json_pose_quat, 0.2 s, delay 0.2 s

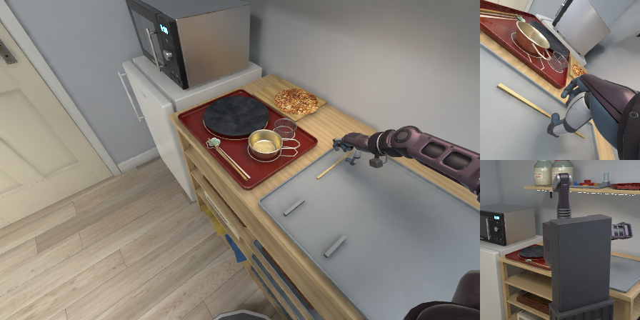R 535 -423 869, 16 7 -98, 91 38 18, 20, tips 14 16 91, 14 62 92, 5 37 62, -8 34 55, -18 32 50. Base. Head -10 48. Camera 128 -17 1382, 65 -11 -75, -17 -98 0
{"arm": {"position": [0.535, -0.423, 0.869], "rotation": [0.049, 0.553, 0.828, 0.075], "gripper": 0.020, "thumb": [0.014, 0.016, 0.091], "index": [0.014, 0.062, 0.092], "middle": [0.005, 0.037, 0.062], "ring": [-0.008, 0.034, 0.055], "little": [-0.018, 0.032, 0.050]}, "base": [0.000, 0.000, 0.000], "head": [-0.175, 0.846]}

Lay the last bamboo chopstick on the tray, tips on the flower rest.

{"arm": {"position": [0.537, -0.422, 0.862], "rotation": [0.029, 0.557, 0.829, 0.046], "gripper": 0.013, "thumb": [0.014, 0.020, 0.091], "index": [0.015, 0.055, 0.091]}}
